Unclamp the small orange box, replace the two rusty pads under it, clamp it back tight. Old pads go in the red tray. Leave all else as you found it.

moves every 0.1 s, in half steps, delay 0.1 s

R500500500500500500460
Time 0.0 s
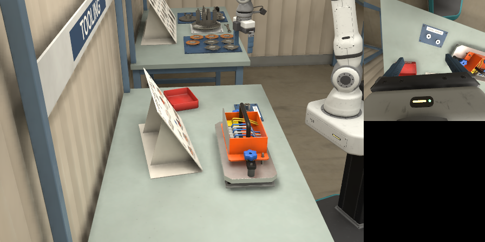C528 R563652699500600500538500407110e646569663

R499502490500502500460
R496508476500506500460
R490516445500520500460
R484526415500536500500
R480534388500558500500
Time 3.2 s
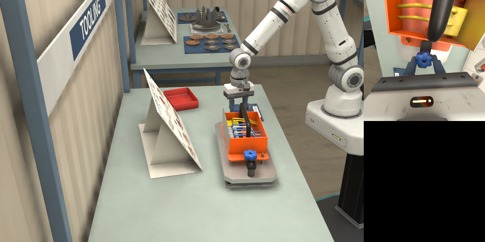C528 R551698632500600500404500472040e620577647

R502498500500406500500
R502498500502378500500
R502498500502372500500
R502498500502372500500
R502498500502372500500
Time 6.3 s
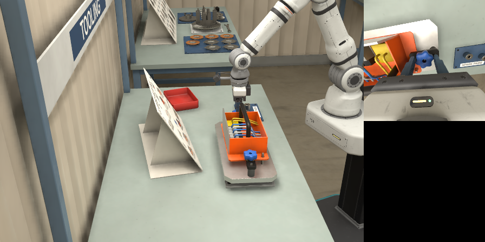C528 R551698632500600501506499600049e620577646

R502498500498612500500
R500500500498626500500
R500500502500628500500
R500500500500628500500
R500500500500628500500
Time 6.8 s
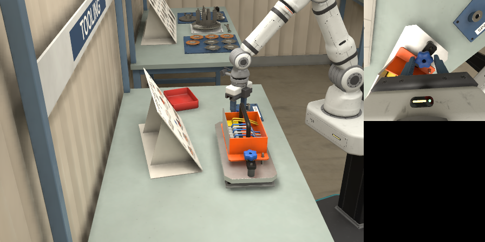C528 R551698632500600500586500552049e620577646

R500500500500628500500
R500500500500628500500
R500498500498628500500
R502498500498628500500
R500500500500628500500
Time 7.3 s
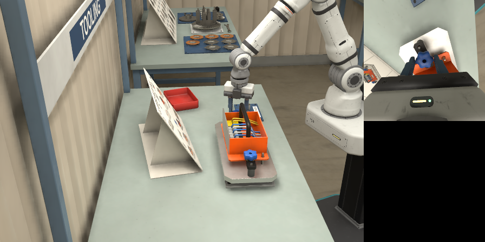C528 R551697632500600500584500446049e621577647

R500500500500628498500
R500500500500628500500
R500500500500628500500
R502500500500628500500
R500500500498628500500
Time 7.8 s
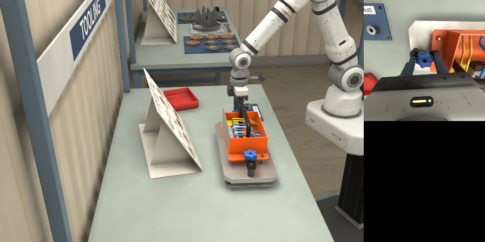C528 R551698632500600500490500401049e620577646

R500500500498628500500
R500498500500628500500
R500500500500628500500
R500500500500628500500
R500500500500628500500
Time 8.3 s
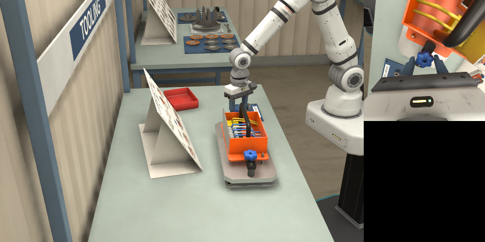C528 R551698632500600500406500465049e620577647

R500498500500628500500
R500500500500628500500
R502500500500628500500
R500500500500628500500
R500500500500602500500
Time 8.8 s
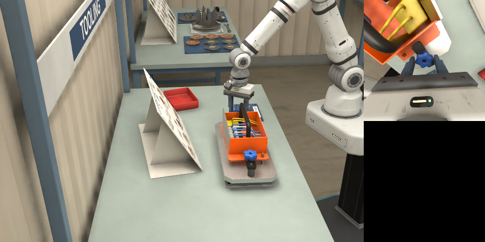C528 R551698632500600500427500568049e620577646

R500500500500554502500
hold
hold
R500498500500500500500
hold
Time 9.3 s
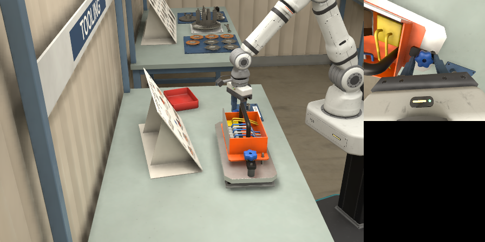C528 R551698632500600500454500589049e621577646

R500498500500500500460
R500500500500500500460
R500500500500500500460
R500500500500500500460
R500500500500500500490
R500500500500500500490
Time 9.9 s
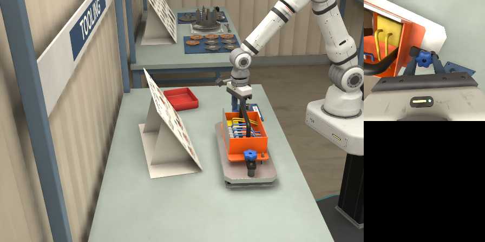C528 R551698632500600500455500589041e621577646

R500500500500492500490
R500500500500450500500
R500500500500404500500
R500500500500378500500
R500500500500374500500
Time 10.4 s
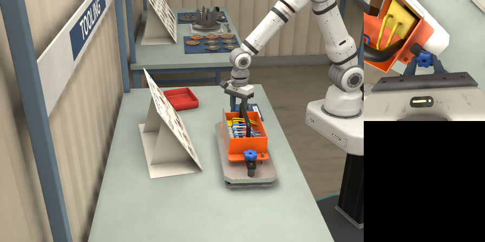C528 R551697632500600500415500553040e621577647

R500500500502372500500
R500500500502372500500
R502500500502372500500
R502500500502372500500
R502500500502370500500
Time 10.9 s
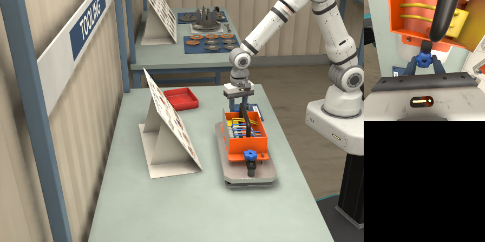C528 R551697632500600499414500449040e620577647

R502500500502370500500
R502500500500372502500
R502500500500372502500
R502500500500372502500
R502500500500372502500
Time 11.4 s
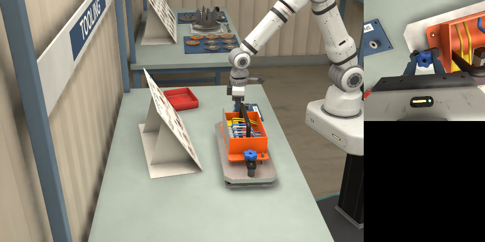C528 R551697632501600500508500400040e620577647

R502500500500372502500
R502500502500370502500
R502500502500370502500
R502500502500372500500
R502500502500372500500
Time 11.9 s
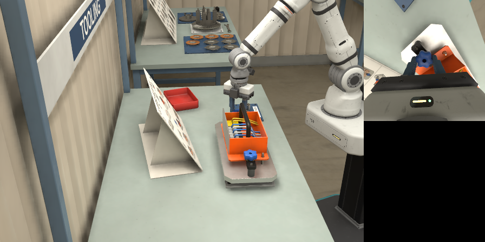C528 R551697632501600500593500463040e620577646

R502500502500372500500
R502500502500372500500
R502500502500372500500
R502500502500370500500
R500500502500370500500
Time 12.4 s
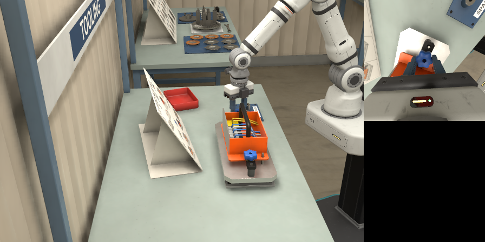C528 R551697632500600500575500566040e620577646

R500500502500372500500
R500500502500380500500
R500500502500422500500
R500500502500466500500
hold
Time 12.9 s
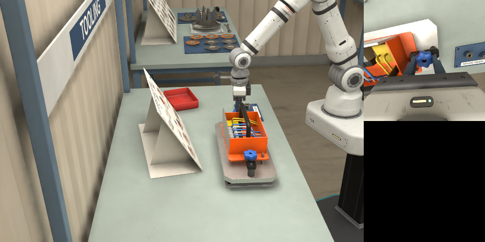C528 R551697632500600500505500600040e621577646

hold
R500500502500500500514
R500500502500500500509
hold
R500500500
R500500498500510500500
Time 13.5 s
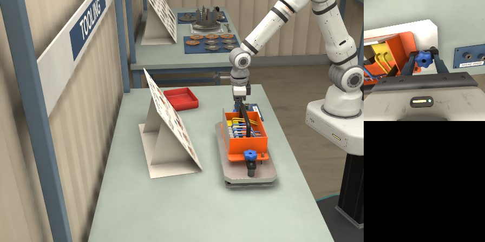C528 R551697632500600500504500600050e620577647

R500500498500550500500
R500500500500596500500
R500498500500622500500
R500498500500628500500
R500500500500628500500
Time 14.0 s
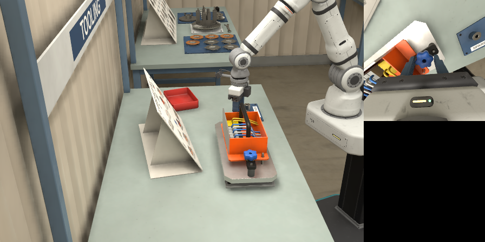C528 R551697632500600500564500577049e620577646

R502500500500628500500
R502500500500628500500
R500498500500628500500
R500500500500628500500
R500500500500628500500
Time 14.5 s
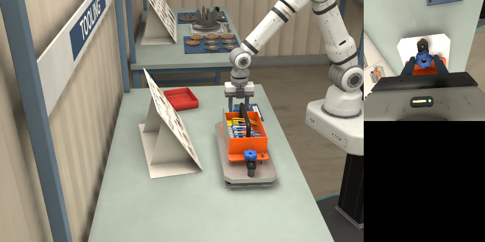C528 R551697632500600500597500477049e621577647

R500500500500628500500
R500500500500628500500
R500500500500628500500
R500500500500628500500
R500498500498628500500
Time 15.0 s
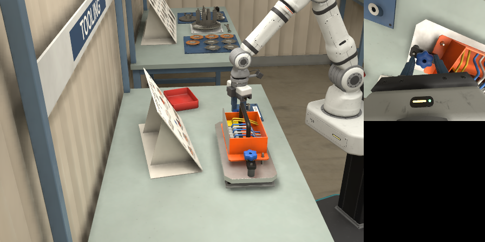C528 R551697632500600500523500403049e621577646

R500500500498628500500
R500500502500628500500
R500500500500628500500
R500500500500628500500
R502500500500628500500
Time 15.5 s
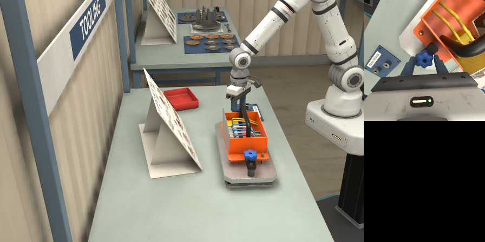C528 R551697632500600500423500436049e621577647

R500500500500628500500
R500498500500628500500
R500498500500628500500
R500500500500628500500
R500500500500628502500
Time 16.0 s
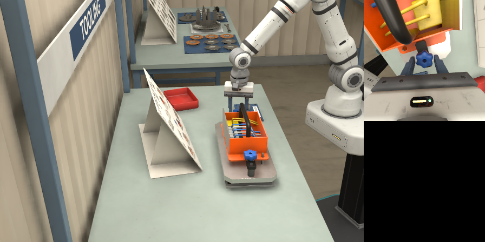C528 R551697632500600500408500540049e620577646

R500500500500620502500
R502500500500578500500
R500500500500532500500
R500500500500506500500
hold
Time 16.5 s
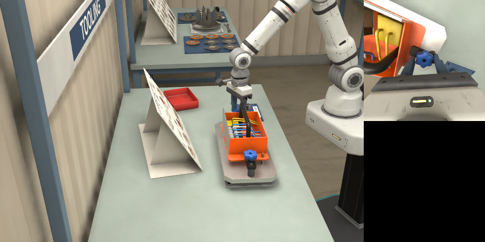C528 R551697632500600500454500589049e621577646

hold
R500500500500500500460
R500500500500500500460
R500500500500500500460
R500498500500500500460
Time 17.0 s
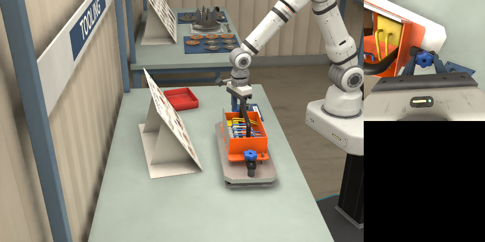C528 R551697632500600500455500589041e621577646

R500498500500500500490
R500498500500500500490
R500498500500472500490
R500498500500426500500
R500498500500388500500
R500498500500374500500
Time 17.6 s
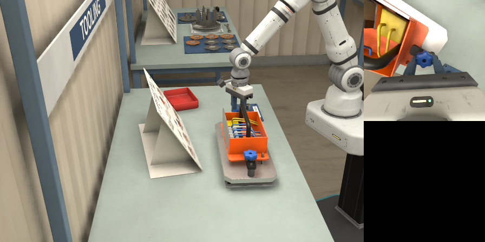C528 R551697632500600500429500570040e621577647

R500498500500372500500
R500498500500372500500
R500498500500372500500
R502498500500372500500
R502498500500372500500
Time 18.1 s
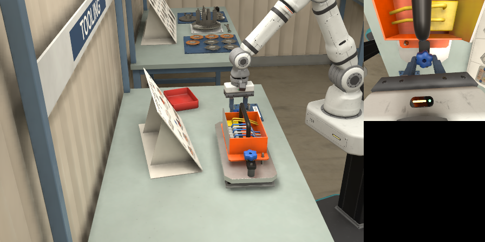C528 R551697632500600500405500468040e621577647

R502498500500372500500
R502498500500372500500
R502498500500372500500
R502498500500372500500
R502498500500370500500
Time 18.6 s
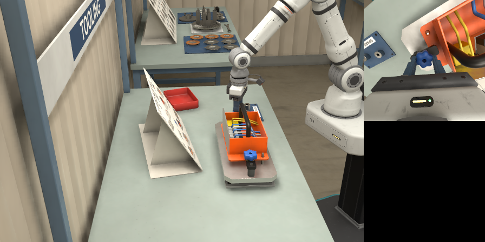C528 R551697632500600500486500401040e620577647

R504498500500370500500
R504498502500372500500
R504498502500372500500
R502498502500372502500
R502498502500372502500
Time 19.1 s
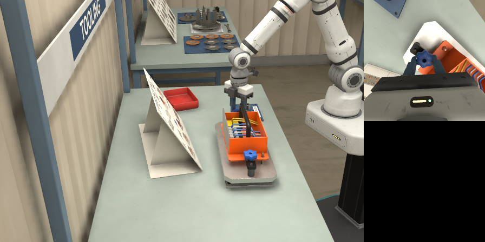C528 R551697632501600500582500443040e620577646

R502498502500372500500
R502498502500372500500
R502498502500372500500
R502498502500372500500
R500498502500372500500
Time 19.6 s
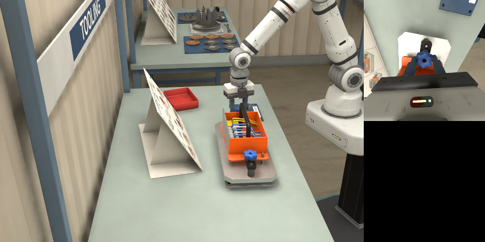C528 R551697632500600500588500548040e621577646

R500498502500372500500
R500498502500372500500
R500498502500398500500
R500500502500444500500
hold
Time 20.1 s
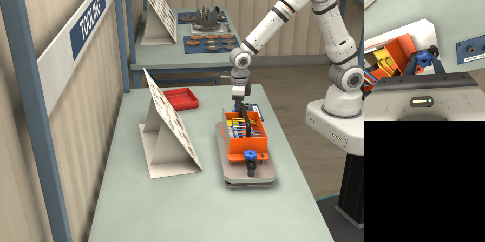C528 R552697632500600500508500600040e621577646

hold
hold
R500500502500500500514
R500500502500500500509
hold
hold
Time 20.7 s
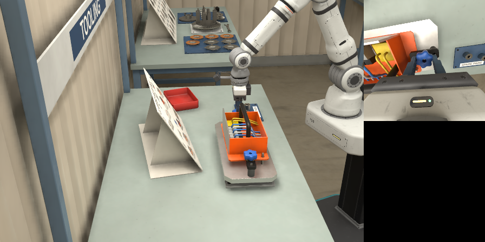C528 R551697632500600500505500600050e621577647

hold
hold
R500498500500526500500
R500498500500574500500
R500500500500612500500
R500500500500626500500
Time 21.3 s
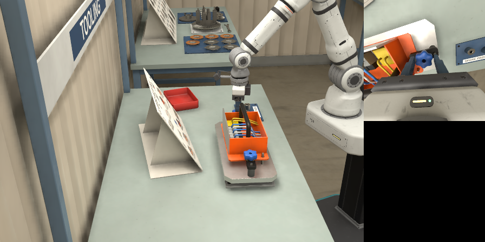C528 R551697632500600500536500593049e621577647

R500500500500628500500
R500500500500628500500
R500500500500628500500
R500500500500628500500
R500498500500628500500
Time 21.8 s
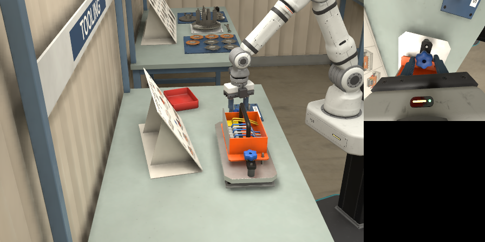C528 R551697632500600500599500510049e621577647

R502498500500628500500
R502500500500628500500
R500500498500628500500
R500500498500628500500
R500500500500628500500
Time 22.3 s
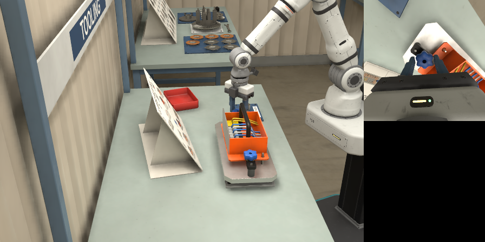C528 R551697632500600500554500416049e621577646

R500500502500628500500
R500500500498628500500
R500500500498628500500
R500500500500628500500
R500498500500628500500
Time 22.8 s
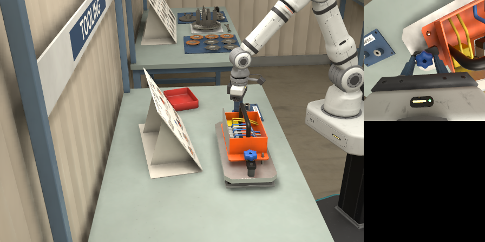C528 R551697632500600500448500414049e621577647

R500500500500628500500
R500500500500628500500
R500500500500628500500
R500498500500628500500
R502498500500628500500
